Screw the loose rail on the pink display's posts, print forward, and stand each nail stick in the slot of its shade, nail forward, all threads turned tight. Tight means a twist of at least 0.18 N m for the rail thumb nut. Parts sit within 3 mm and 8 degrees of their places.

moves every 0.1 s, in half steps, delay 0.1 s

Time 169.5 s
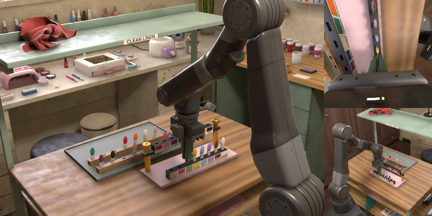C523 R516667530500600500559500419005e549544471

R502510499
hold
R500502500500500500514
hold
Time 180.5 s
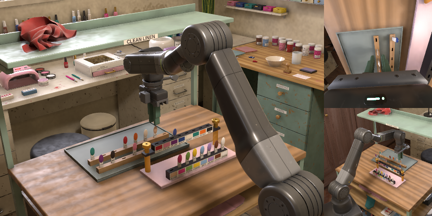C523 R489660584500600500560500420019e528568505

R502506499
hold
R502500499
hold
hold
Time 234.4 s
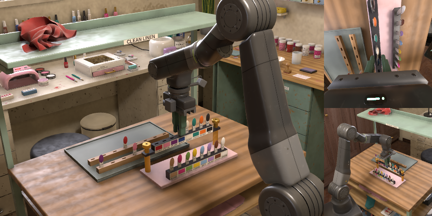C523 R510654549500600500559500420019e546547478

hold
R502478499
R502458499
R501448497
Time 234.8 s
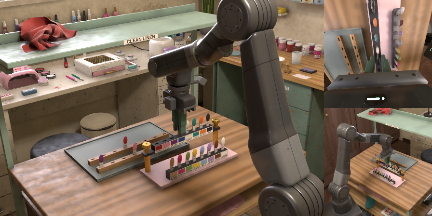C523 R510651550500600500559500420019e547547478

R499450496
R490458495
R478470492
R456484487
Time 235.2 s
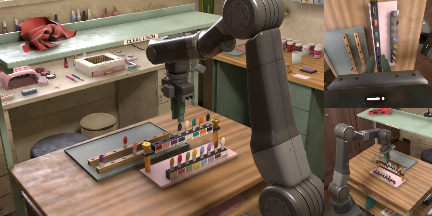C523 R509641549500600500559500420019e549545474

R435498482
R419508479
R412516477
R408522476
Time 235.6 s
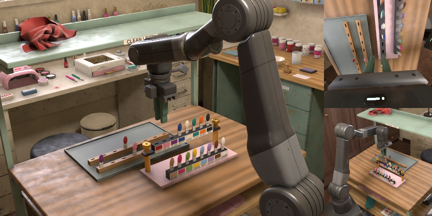C523 R494641545500600500559500420019e544547474

R408528476
R410532475
R410534475
R410534475
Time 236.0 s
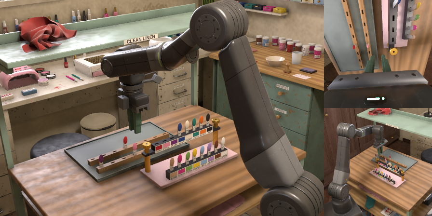C523 R471649540501600500559500420019e529553477

R410534477
R417534479
R428534480
R451528485
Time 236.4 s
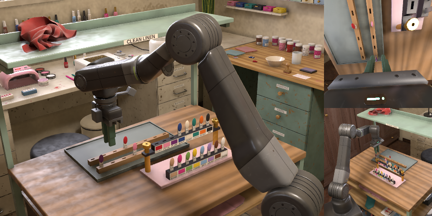C523 R454656536501600500559500420019e518559479

R472524491
R491518497
R499514498
R502506499
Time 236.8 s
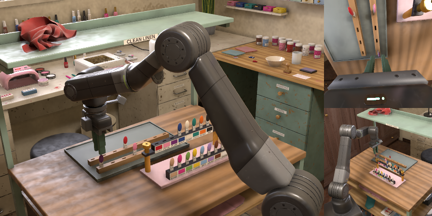C523 R448661534500600500559500420019e512564479

R502502499500498500500
hold
hold
hold
R503510497
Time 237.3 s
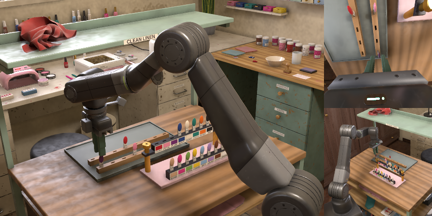C523 R448662534500600500560500420019e512564480

R503524497
R504532499
R504536499
R502530499
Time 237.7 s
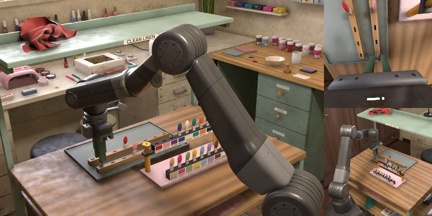C523 R448668534500600500560500420019e510565480

R502518499
R504508499
hold
R501498497
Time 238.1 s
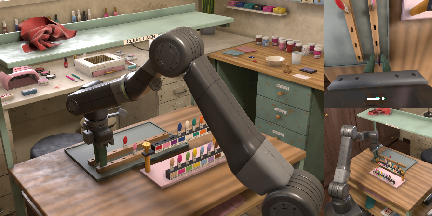C523 R448672534500600500560500420019e509567481

R501498497501500502481
R502498499
hold
hold
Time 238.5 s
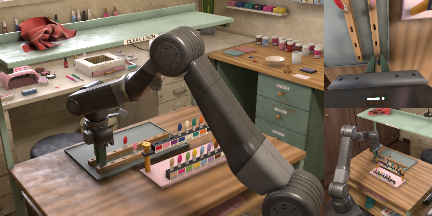C523 R448672534500600500560500420006e509567481

hold
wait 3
R502474499
R504448499
R515440499
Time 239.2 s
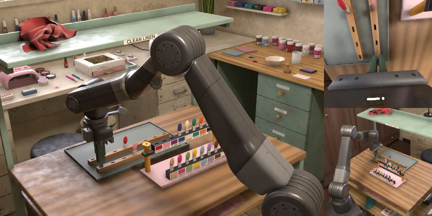C523 R448668534500600500560500420005e510566481

R528446503
R552450510
R574454513
R590458516499502498500
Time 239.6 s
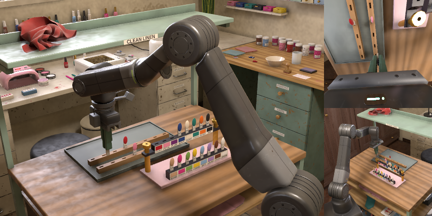C523 R456657535499600500560501420005e517560479

R599462518
R603468518
R604472520
R604478520
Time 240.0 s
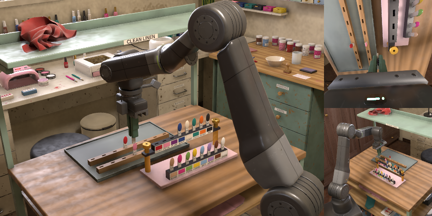C523 R477649539500600500559500420005e531552477

R601482519
R592486516
R580490513
R558496510
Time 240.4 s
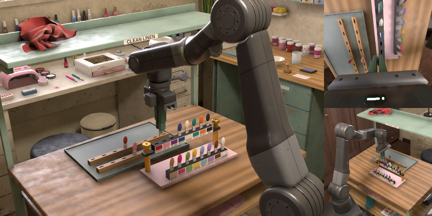C523 R498646544500600500559500420005e543547474

R536502507
R518508503
R506510500
hold
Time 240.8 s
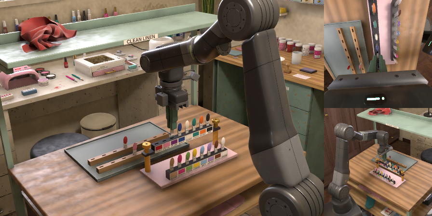C523 R505647545500600500559500420005e547546474

R499504498
hold
hold
hold
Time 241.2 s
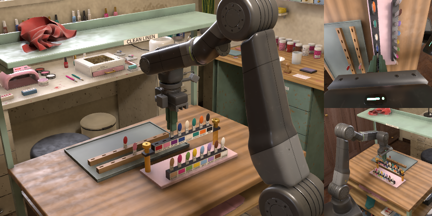C523 R504648545500600500559500420005e546546475

R502500499
R502502499
R502504499
R502508499
R502510499
R502510499
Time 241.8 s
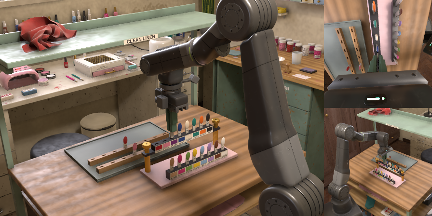C523 R505649545500600500559500420005e546546475

R501510497
R501510497
R502508499
R502508499
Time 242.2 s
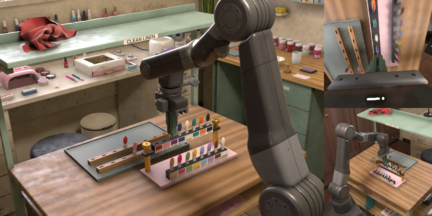C523 R504652545500600500559500420005e545547476

hold
R499502498501502502514
hold
R501500497500500500500
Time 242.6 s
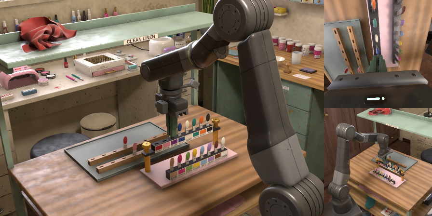C523 R504653545500600500559500419005e545547476

hold
hold
R502498499
hold
